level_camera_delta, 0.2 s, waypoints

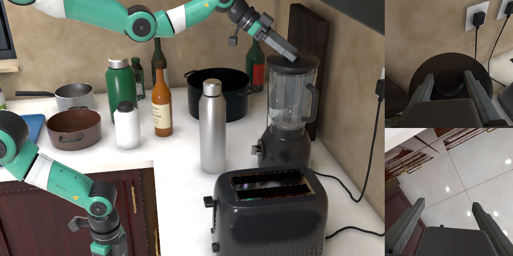R -214 812 726, 0 100 0, -41 0 -91, 80. L 267 398 1141, 78 58 -21, -26 0 -97, 51. Base. Camera 799, -1 48 88, 100 3 0

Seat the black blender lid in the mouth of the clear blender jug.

R500500500 L502520502500500500490 B500500500
